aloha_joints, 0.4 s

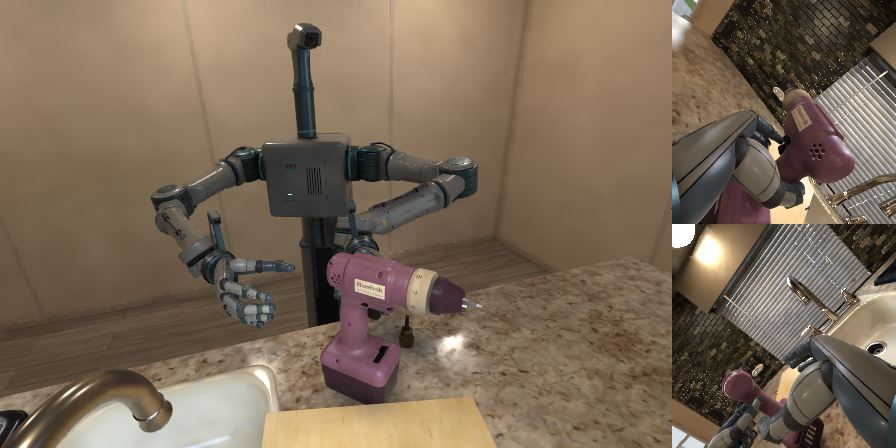R joints 80 28 95 75 11 -6 -17, 694 101 172, 2 100 -1, 100 -2 0, 83, tips 15 -2 122, 21 96 121, 4 96 123, -12 96 119, -28 96 101. L joints 93 57 79 107 -19 79 -15, 703 239 157, 94 -32 -9, -32 -94 10, 34, tips 15 -11 122, 15 -88 122, 7 -32 71, -8 -28 65, -17 -31 57. Torso joints 774. Camera 1150 291 475, -90 -18 -39, -17 98 -5
[1.626, 1.002, 1.375, 1.874, -0.330, 1.387, -0.255, 0.37, 0.015, -0.011, 0.122, 0.015, -0.088, 0.122, 0.007, -0.032, 0.071, -0.008, -0.028, 0.065, -0.017, -0.031, 0.057, 1.399, 0.484, 1.658, 1.310, 0.193, -0.103, -0.293, 0.89, 0.015, -0.002, 0.122, 0.021, 0.096, 0.121, 0.004, 0.096, 0.123, -0.012, 0.096, 0.119, -0.028, 0.096, 0.101, 0.774]

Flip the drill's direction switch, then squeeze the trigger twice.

[1.625, 1.000, 1.375, 1.872, -0.329, 1.386, -0.255, 0.60, 0.015, 0.003, 0.121, 0.015, -0.097, 0.120, 0.006, -0.036, 0.085, -0.009, -0.029, 0.073, -0.017, -0.031, 0.065, 1.399, 0.483, 1.657, 1.309, 0.193, -0.105, -0.293, 0.88, 0.015, -0.002, 0.122, 0.021, 0.095, 0.121, 0.004, 0.096, 0.123, -0.012, 0.096, 0.119, -0.028, 0.095, 0.102, 0.774]
